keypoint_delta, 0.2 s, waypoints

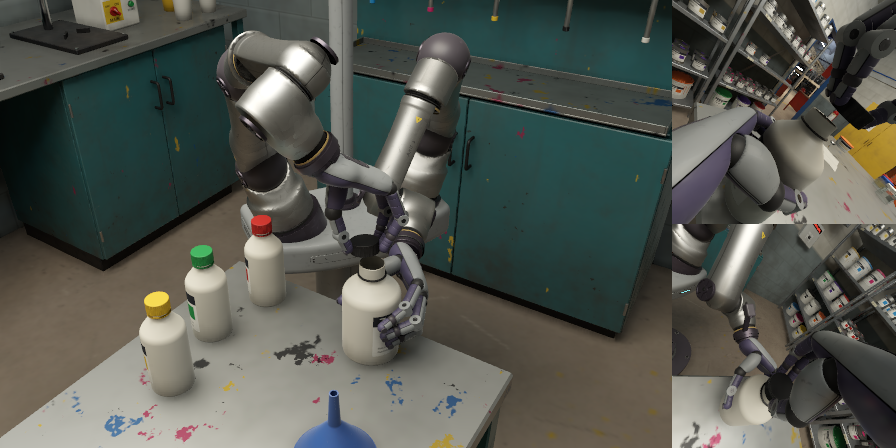R 34 523 787, 6 99 -14, 93 0 36, 34, tips 16 26 137, 25 77 138, 5 77 138, -14 71 134. L 37 646 771, -75 26 -61, -64 0 77, 78, tips 17 -5 137, 27 -100 138, 6 -99 138, -16 -100 134. Camera 725, -1 53 85, 100 1 0

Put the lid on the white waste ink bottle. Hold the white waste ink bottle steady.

R501501499514500504489500493t504533489i498478494m500489496r499501500 L499500499510500490492500512t501463496i499519501m500512499r500507500
